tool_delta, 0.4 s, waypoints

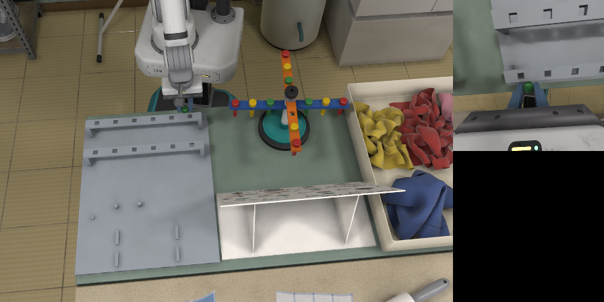R -115 1126 804, 0 100 0, -100 0 -10, 23. Camera 1208, 1 87 50, 100 -1 0

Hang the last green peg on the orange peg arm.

R495499496500500500477
